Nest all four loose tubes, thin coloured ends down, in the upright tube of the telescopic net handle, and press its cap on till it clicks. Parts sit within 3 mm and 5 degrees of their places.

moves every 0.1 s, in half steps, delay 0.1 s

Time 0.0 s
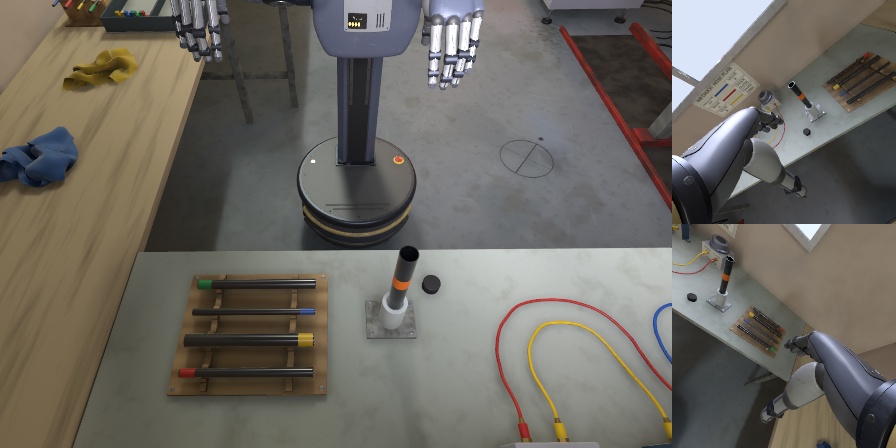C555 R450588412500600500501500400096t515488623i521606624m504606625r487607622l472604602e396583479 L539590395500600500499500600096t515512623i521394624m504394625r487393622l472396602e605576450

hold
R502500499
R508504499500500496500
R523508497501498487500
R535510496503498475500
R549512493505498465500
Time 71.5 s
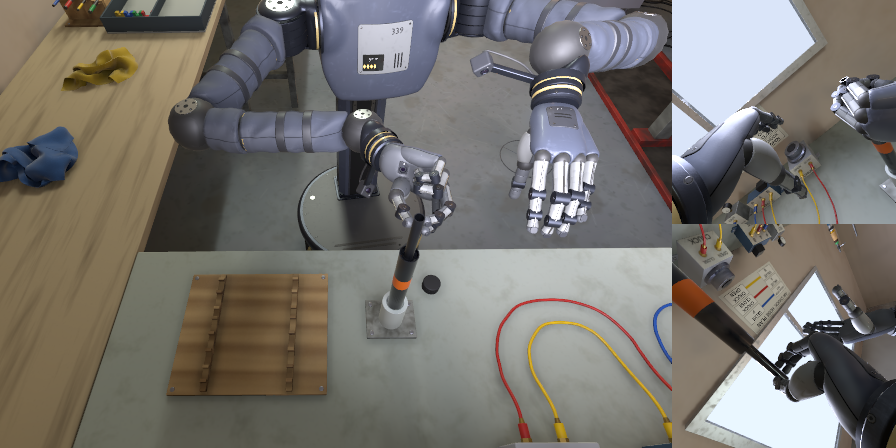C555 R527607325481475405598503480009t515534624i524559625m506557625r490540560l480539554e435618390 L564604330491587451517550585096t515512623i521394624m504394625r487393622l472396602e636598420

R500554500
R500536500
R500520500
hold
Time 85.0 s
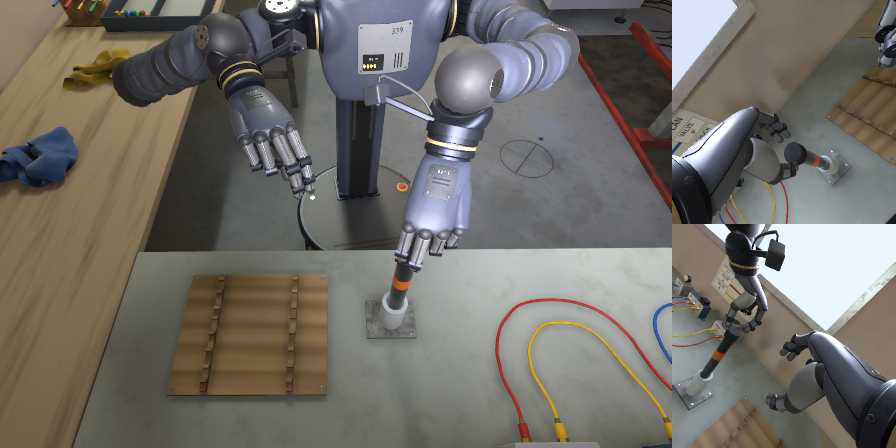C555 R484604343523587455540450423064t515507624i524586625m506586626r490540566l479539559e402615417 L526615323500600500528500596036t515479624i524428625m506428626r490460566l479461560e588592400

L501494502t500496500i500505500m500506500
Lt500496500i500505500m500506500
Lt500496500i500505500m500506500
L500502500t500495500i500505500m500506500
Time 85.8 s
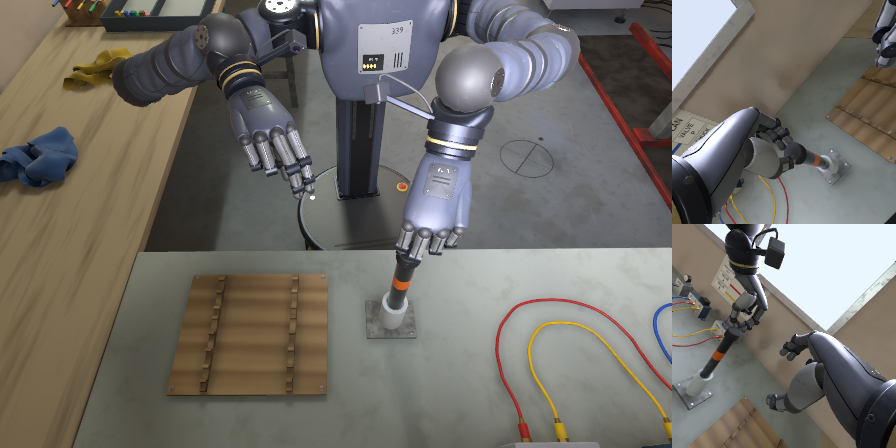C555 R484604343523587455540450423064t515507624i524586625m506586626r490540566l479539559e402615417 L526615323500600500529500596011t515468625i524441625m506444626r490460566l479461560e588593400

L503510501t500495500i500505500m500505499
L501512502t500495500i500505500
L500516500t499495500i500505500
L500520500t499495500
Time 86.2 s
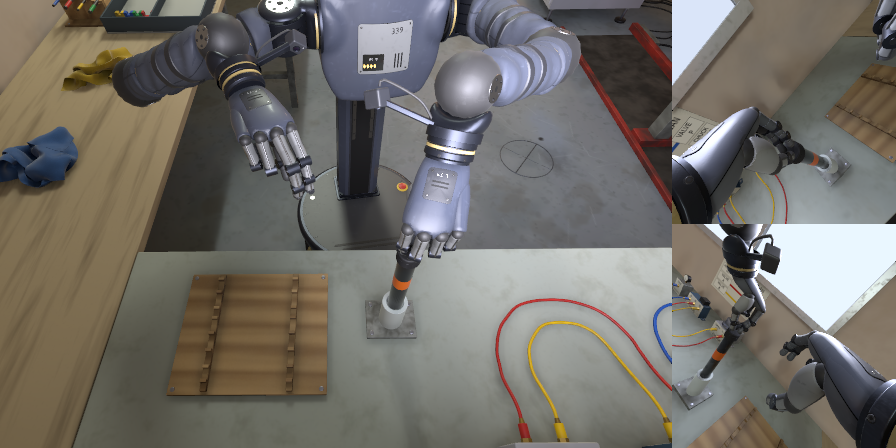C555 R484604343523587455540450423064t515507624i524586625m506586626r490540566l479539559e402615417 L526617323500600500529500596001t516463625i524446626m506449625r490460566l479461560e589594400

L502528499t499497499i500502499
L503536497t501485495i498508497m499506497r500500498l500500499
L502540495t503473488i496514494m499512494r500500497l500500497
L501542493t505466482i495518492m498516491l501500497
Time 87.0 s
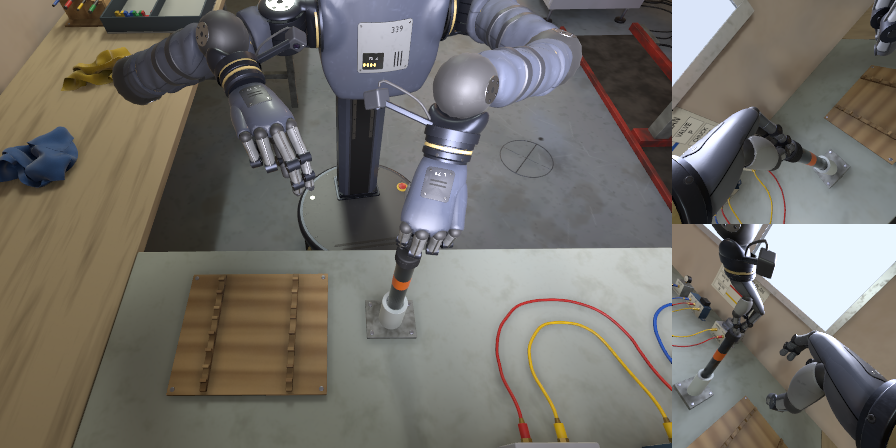C555 R484603344523586455540450423064t515507624i524586625m506586626r490540566l479539559e402615417 L526618324498600498529502596000t515454622i523453624m505454623r490460562l479460556e590595400

Lr500500497l500500498
L503540492t504473485m499511493
L503532492t502484491i498505497m500503496r500500501l501500500
L502520495t501505499i500490500m501487501r500500503l501501502
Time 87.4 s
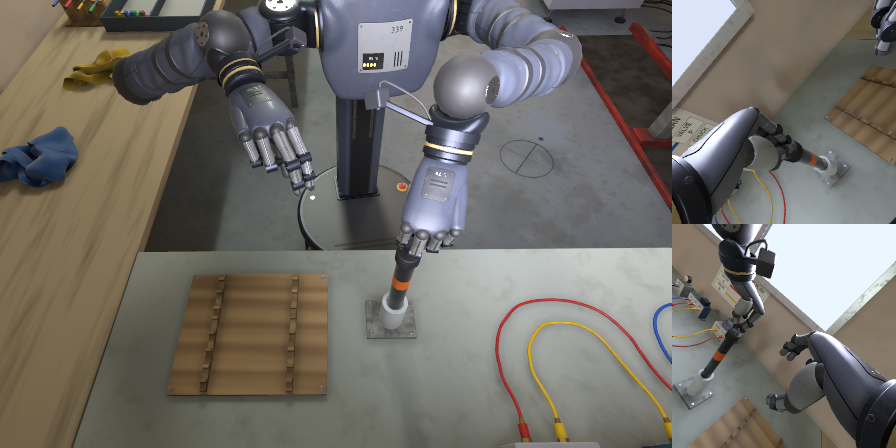C555 R484603344523586455540450423064t515507624i524586625m506586626r490540566l479539559e402615417 L526618324498600498529502596000t515454622i523453624m505454623r490460559l479460554e590595400

L506498500t500520502i500483502m501478503r500500504l500501505
L512474508t499522503i501483501m500482502
L523452523i500484502m500487502r500500502e524468510
L532444541i500492500m500495500r500500502l500500502
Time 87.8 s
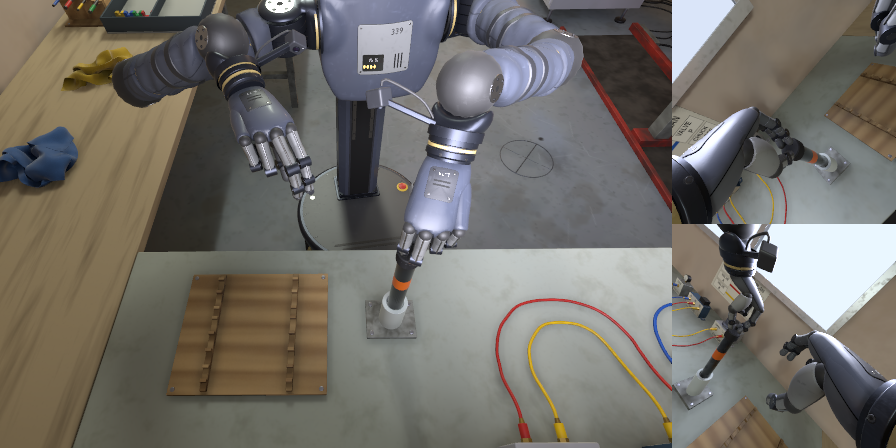C555 R484604342523587456540450423064t515507624i524586625m506586626r490540566l479539559e402615417 L528615325499600500529500596021t515471624i524436625m506435625r491460563l479461558e592592401

R502498504500500500500 L540448548i500497500
L538456545r499500502
L528470531
L517480521
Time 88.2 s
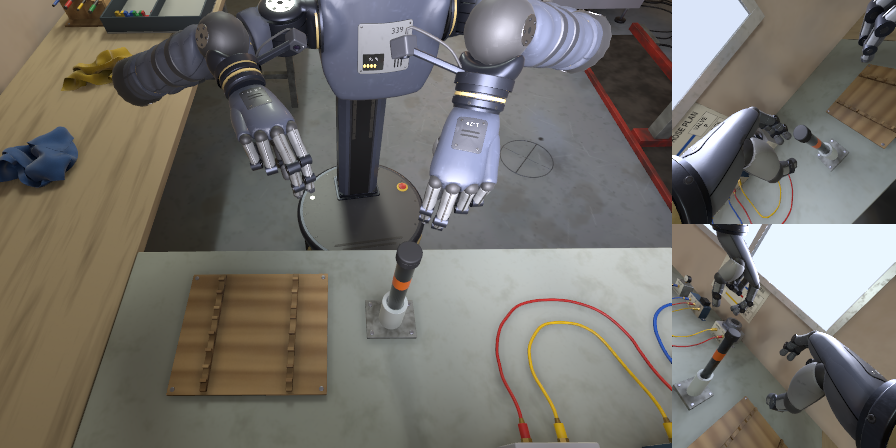C555 R485604343523587456540450423064t515507624i524586625m506586626r490540566l479539559e402615417 L535605334500600500529500596030t515476624i524431625m506431625r490460565l479461559e600588403

L509490511
hold
hold
hold
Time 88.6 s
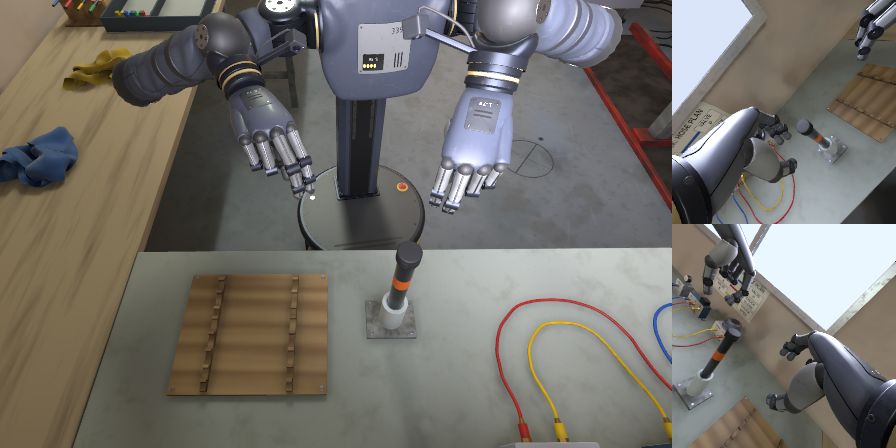C555 R484604343523587456540450423064t515507624i524586625m506586626r490540566l479539559e402615417 L538602337500600500529500596030t515476624i524431625m506431625r490460566l479461560e603587405

hold
hold
hold
hold
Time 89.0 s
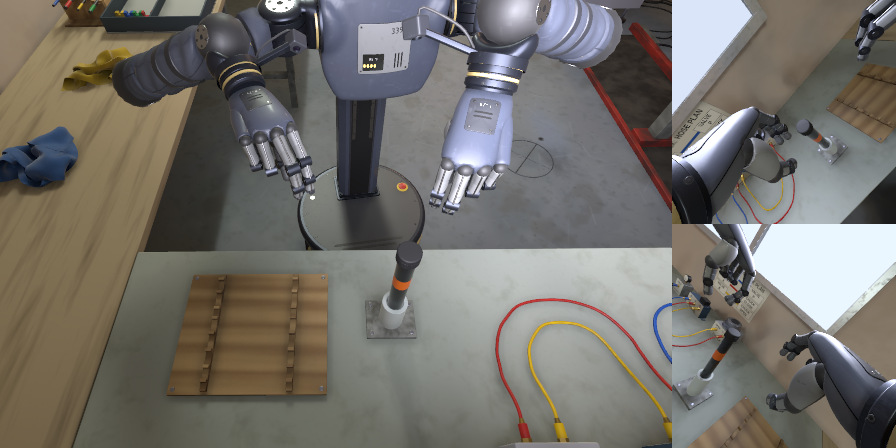C555 R484604343523587456540450423064t515507624i524586625m506586626r490540566l479539559e402615417 L537602337500600500529500596030t515476624i524431625m506431625r490460566l479461560e603587404

hold
hold
hold
hold
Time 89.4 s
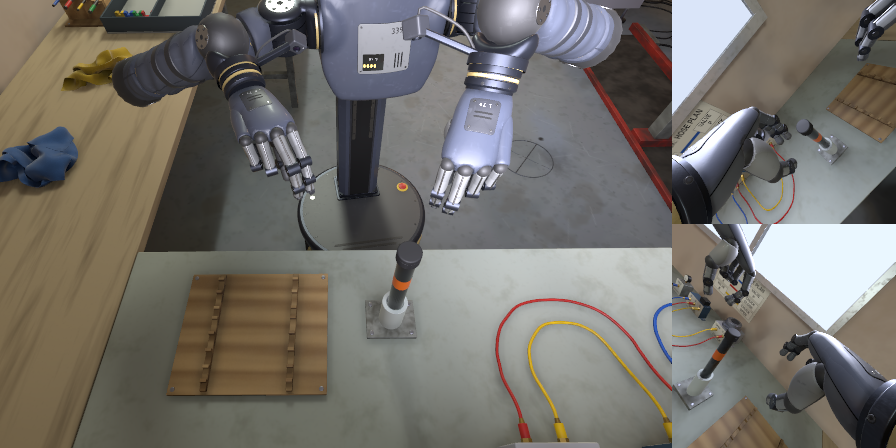C555 R484604343523587456540450423064t515507624i524586625m506586626r490540566l479539559e402615417 L537602337500600500529500596030t515476624i524431625m506431625r490460566l479461560e603587404

done
